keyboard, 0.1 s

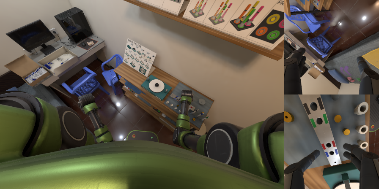R 398 902 399, -6 99 8, -78 0 -63, 59, tips 0 -39 145, 12 38 147, -12 38 147. L -436 766 269, -35 82 45, -13 44 -89, 126, tips 0 75 145, 12 -74 147, -12 -74 147. Base. Camera 981, 0 90 44, 100 0 0

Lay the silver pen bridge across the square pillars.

R> d5 f2 s1 k1 q2 l1
